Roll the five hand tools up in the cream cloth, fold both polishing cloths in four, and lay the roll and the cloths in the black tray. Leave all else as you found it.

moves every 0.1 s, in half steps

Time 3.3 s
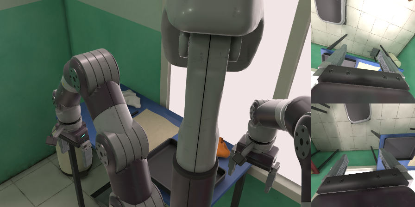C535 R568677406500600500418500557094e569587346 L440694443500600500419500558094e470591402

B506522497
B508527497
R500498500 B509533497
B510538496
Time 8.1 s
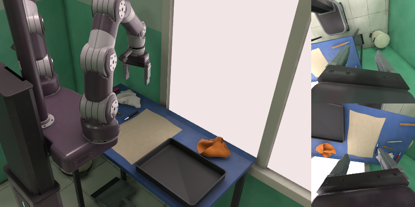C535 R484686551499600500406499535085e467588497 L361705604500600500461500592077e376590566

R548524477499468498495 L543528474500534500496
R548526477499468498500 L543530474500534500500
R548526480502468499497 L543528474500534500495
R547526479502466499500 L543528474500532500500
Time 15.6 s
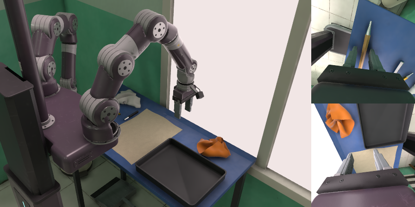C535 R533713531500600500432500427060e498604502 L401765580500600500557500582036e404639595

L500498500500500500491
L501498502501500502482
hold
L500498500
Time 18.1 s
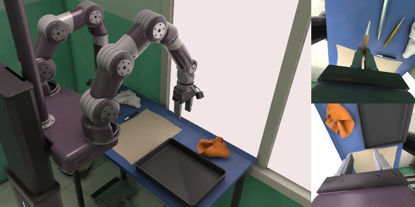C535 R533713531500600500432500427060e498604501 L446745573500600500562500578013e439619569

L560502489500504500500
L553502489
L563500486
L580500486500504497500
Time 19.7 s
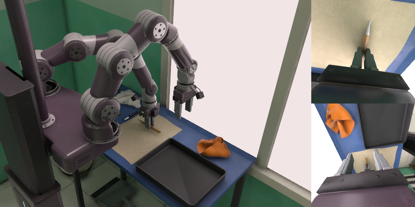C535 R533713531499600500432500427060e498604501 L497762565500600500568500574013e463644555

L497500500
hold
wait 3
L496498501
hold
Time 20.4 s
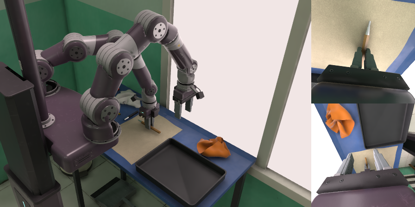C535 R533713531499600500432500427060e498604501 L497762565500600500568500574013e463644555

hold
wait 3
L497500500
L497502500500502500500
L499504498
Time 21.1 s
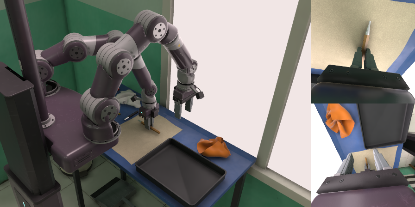C535 R533713531499600500432500427060e498604501 L497762565500600500568500573013e463644555

L499504498
L497504500
L496504498
L496504498
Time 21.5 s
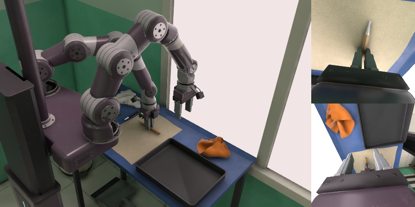C535 R533713531499600500432500427060e498604501 L497764565500600500568500573013e463646555

L497504500
L497504500
L497504500
L497498500
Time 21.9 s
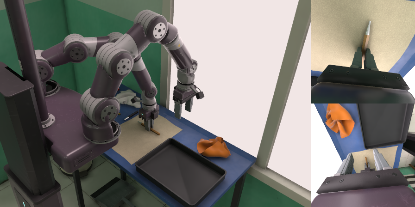C535 R533713531499600500432500427060e498604501 L497764565500600500568500573013e463646555

hold
hold
hold
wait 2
L499498498500500500507
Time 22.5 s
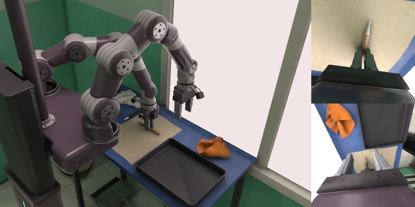C535 R533713531499600500432500427060e498604501 L496764565500600500568500573013e463646555

L499498498500500500510
L497496500500500500509
hold
hold
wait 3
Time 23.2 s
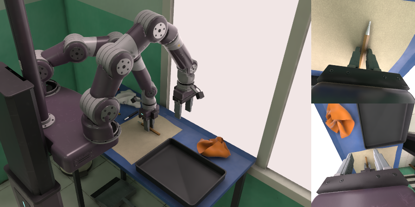C535 R533713531499600500432500427060e498604501 L496764565500600500568500573022e463646555

L499486498
L497470500
L494448502
L488432507498500501503
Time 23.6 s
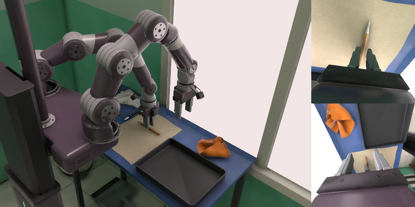C535 R533713531499600500432500427060e498604501 L496760565500600500568500573022e462640555

L465440517498498501500
L444458529500494500500
L430478537500492500500
L422492540500492500503
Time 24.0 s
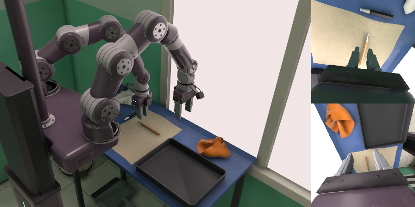C535 R533713531499600500432500427060e498604501 L486749571501600500566500575025e456629559

L420498540501494502500
L420498540500494503500
L420498540500492503500
L420500540501492502504
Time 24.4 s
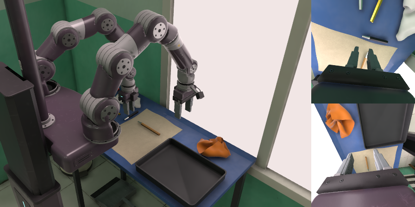C535 R533713531499600500432500427060e498604501 L469748580500600499562500579028e448625568

L420500540500492500500
L420500540500492500500
L420500540501494502500
L420500540501494502503
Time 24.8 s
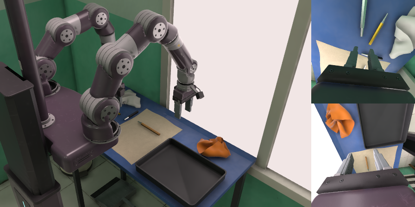C535 R533713531499600500432500427060e498604501 L453749588500600499557500582032e439623578

L420500540501492502500
L421504539501492502500
L432518533500494500500
L448534525500496500500
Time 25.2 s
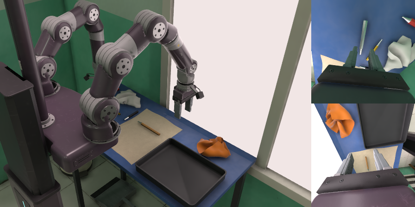C535 R533713531499600500432500427060e498604501 L437750596500600500553500585035e429624587

L471536515500496500500
L488530504
L496516498
hold
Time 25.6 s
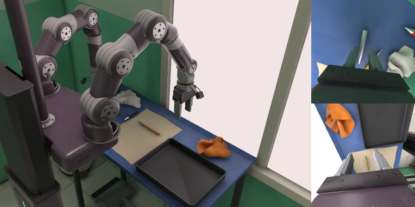C535 R533713531500600500432500427060e498604501 L433757599500600499552501586035e427630591

hold
hold
hold
hold
L502498499
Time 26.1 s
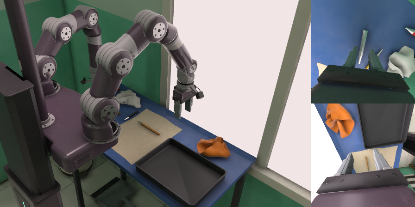C535 R533713531500600500432500427060e498604501 L433757599500600500552500586035e427630591

hold
L500500497
hold
L499498498
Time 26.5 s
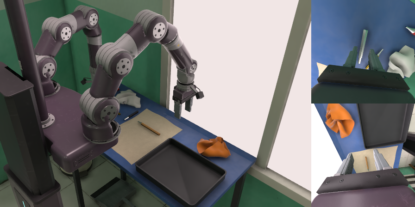C535 R533713531500600500432500427060e498604501 L433757598500600500552500586035e427631591

hold
L499502498
L499508498
L499516498500500500495
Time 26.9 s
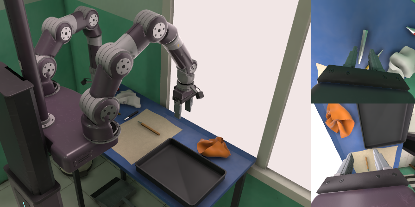C535 R533713531500600500432500427060e498604501 L433758598500600500551500586035e427631591

L499526496
Re502502503 L500528497502500499493e500530497
L499520496e498524494
Re501504502 L498510497e498512497
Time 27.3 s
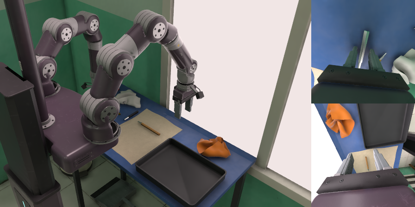C535 R533713531500600500432500427060e498604501 L433764598500600500551500586029e428637590

L499502498
hold
hold
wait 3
L499498498500500500472
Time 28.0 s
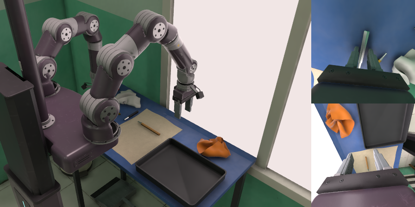C535 R533713531500600500432500427060e498604501 L433764598500600500551500586028e428637590

hold
hold
hold
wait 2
L499486498
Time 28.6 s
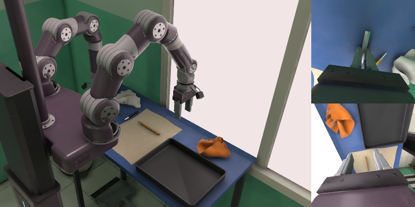C535 R533713531500600500432500427060e498604501 L433764598500600500551500586014e428637590

L500470497
L507448492
L517432486500502500500
L539444472500504500500
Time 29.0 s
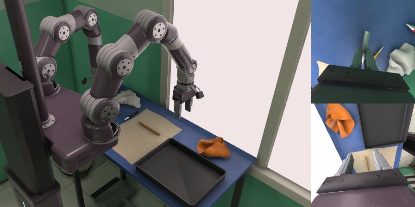C535 R533713531500600500432500427060e498604501 L435754597500600500552499585014e427628586

L562468459500508500500
L575486454500510500500
L579494451500508500500
L579498448499508498500
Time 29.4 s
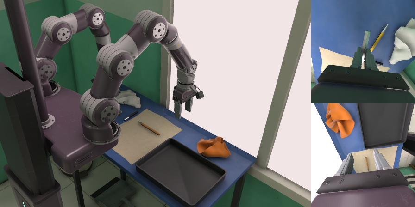C535 R533713531499600500432500427060e498604501 L450750587500600501557499582014e437625576

L578498447499508498500
L579498448499508498500
L579498448499508498500
L577498450499508498500
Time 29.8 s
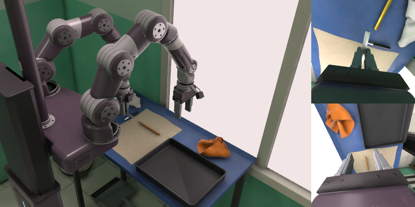C535 R533713531500600500432500427060e498604501 L467750576500600501562500579014e447626565

L577500450499508498500
L577500450499510498500
L576504451499508498500
L565522459499506498500
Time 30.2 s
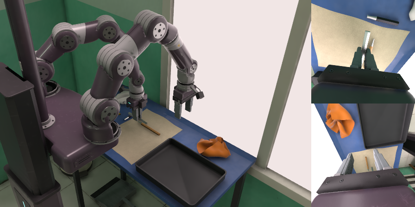C535 R533713531500600500432500427060e498604501 L484750566499600501567500574014e455630556

L547540469499504498500
L525542483
L508532494
L500516500
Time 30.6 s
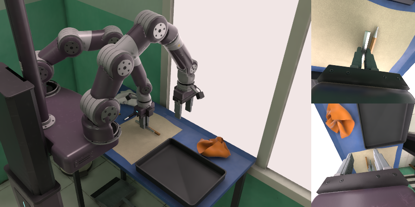C535 R533713531499600500432500427060e498604501 L491758562499600500568500573014e459639553

hold
L497498500
hold
hold
L497502500
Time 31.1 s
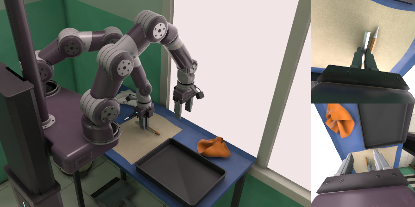C535 R533713531499600500432500427060e498604501 L491759562500600500568500573014e460640553

L497506500
L497512500500502500500
L496516501
L496514501
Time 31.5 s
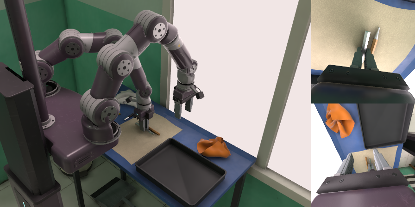C535 R533713531499600500432500427060e498604501 L490762562500600500569500573014e460642553

L497508500
hold
hold
hold
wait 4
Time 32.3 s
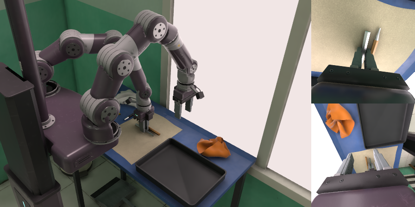C535 R533713531499600500432500427060e498604501 L490764562500600500569500573014e460644554

L496498501502500499504
L498498501502500499510
L498496501500498500505
hold
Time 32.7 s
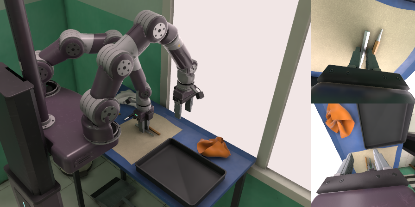C535 R533713531499600500432500427060e498604501 L490763562500600500568500573019e460643554

L497498500
hold
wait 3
L497484500
L497468500
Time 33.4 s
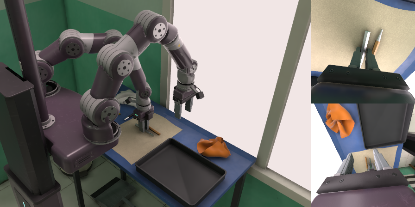C535 R533713531499600500432500427060e498604501 L490763562500600500568500573019e460642553

L497444502499500498500
L493426508
L483432521500490500500
L473452537500478500503
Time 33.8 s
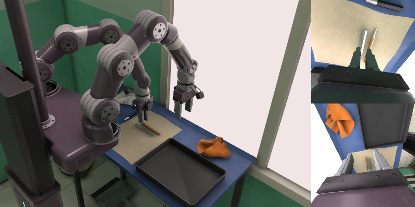C535 R533713531499600500432500427060e498604501 L489749564501600500566499575019e456631554

L467472551498470501500
L463486560498466501500
L458494563500466500500
L456494564500466500500
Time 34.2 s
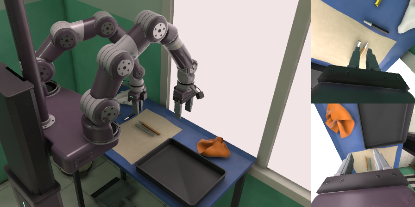C535 R533713531499600500432500427060e498604501 L481745576501600499546500589022e450627563

L456494564501464502500
L456494564501464502503
L458494566500464500500
L459496565500464500500
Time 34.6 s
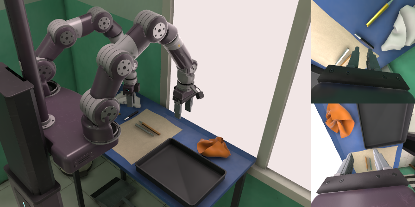C535 R533713531499600500432500427060e498604501 L472744591501600499521501598025e444626572

L459496565501464502500
L456494564501466502500
L456494564501466502500
L458496566501464502500
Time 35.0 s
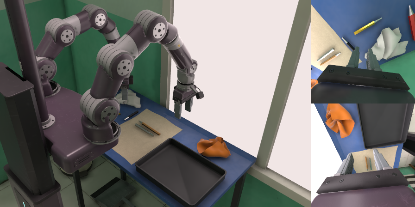C535 R533713531499600500432500427060e498604501 L464744605501600499494501600025e437626581

L458496566500464500500
L459494565502464499503
L458494563501464502500
L458494563501466502500
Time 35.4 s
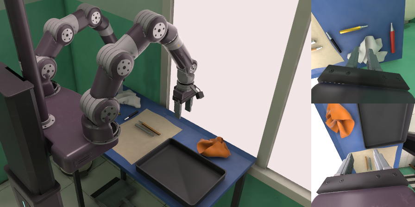C535 R533713531499600500432500427060e498604501 L455743620501600499467501594028e430628589

L458496563501466502500
L458496563500464500500
L458496563502464499500
L461496561503466500503
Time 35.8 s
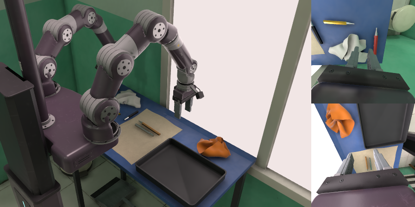C535 R533713531499600500432500427060e498604501 L446742634501600499443501582028e423631596

L465504553501466502500
L470516546501470502500
L479544532500482500500
L488564517502494499503
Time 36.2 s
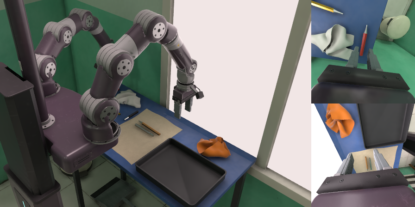C535 R533713531500600500432500427060e498604501 L440747644501600499427501568028e419639601

L493558508503500500503
L498538501
L500518497
hold
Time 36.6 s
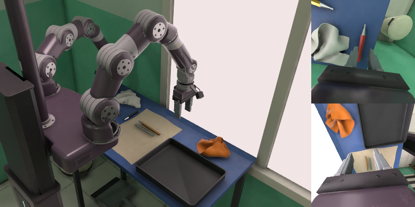C535 R533713531500600500432500427060e498604501 L439757645500600499427501568031e419647603

L500498497
hold
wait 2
L500498497
L502498496
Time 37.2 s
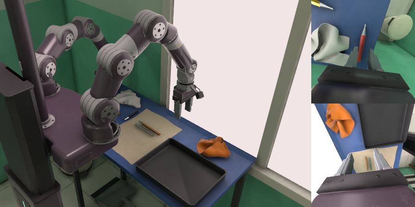C535 R533713531500600500432500427060e498604501 L439757645500600500427500568031e420647603

hold
hold
hold
L499500498
L499506496500500500497
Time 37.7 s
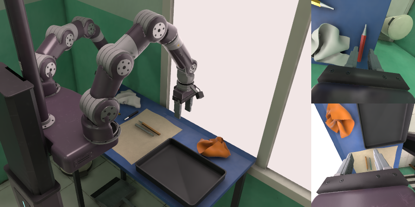C535 R533713531500600500432500427060e498604501 L439757645500600500427500569031e420647603

L498514494
L498520494
L498522494
L498520494
